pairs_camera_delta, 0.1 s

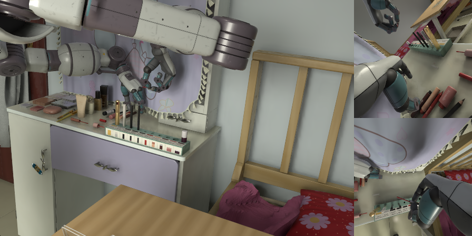R -100 -104 1349, -51 85 10, 76 39 53, 0, tips 24 44 133, 27 70 135, 9 56 78. L -188 -40 1607, 12 93 35, -69 -17 70, 44, tips 19 -14 150, 21 -102 151, 8 -54 93. Base. Camera 551, 8 -94 -33

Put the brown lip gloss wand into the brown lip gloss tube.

R: position x=+0 y=+0 z=+0 thumb thumb_x=+2 thumb_y=+8 thumb_z=-3 index index_x=+1 index_y=-7 index_z=-4 middle middle_x=+0 middle_y=+0 middle_z=+0 | L: position x=+0 y=+2 z=+1 rotation rx=+0.0 ry=-0.1 rz=+0.0 grip=+1 thumb thumb_x=+0 thumb_y=+0 thumb_z=+0 index index_x=+0 index_y=+0 index_z=-1 middle middle_x=+1 middle_y=+1 middle_z=+0 | base forward=+0 left=+0 turn_left=+0.0
